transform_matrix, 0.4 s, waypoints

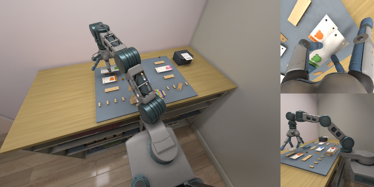R 671 196 1058, 2 1 -100, 100 0 2, 43, tips 0 -31 157, 118 0 143, 0 31 157, -114 0 146. Base. Head -17 53. Camera 11 142 1545, 57 -17 -80, -29 -96 0
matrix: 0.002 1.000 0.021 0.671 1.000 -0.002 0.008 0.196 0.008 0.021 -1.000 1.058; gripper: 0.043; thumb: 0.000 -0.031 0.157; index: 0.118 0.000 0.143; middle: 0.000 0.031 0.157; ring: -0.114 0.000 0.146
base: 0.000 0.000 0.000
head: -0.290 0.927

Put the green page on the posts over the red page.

matrix: -0.008 1.000 0.015 0.535 1.000 0.008 0.003 0.116 0.003 0.015 -1.000 1.058; gripper: 0.028; thumb: 0.000 -0.029 0.156; middle: 0.000 0.027 0.156; ring: -0.115 0.000 0.145
